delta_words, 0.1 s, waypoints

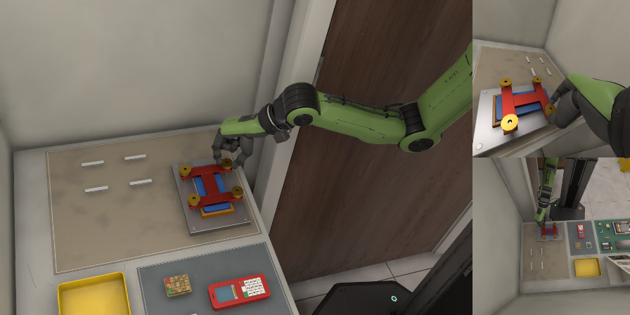R 71 828 720, -14 97 -20, -90 -4 43, 6, tips 8 32 123, 17 64 125, 7 43 67, -10 41 59. Base. Camera 1706, 8 74 66, 99 -11 0

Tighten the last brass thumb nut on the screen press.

R right 2 away 2 tipnear 2 cw 2 tipleft 1 close 6t513524490i504474489m500500497r500501498 B500500500
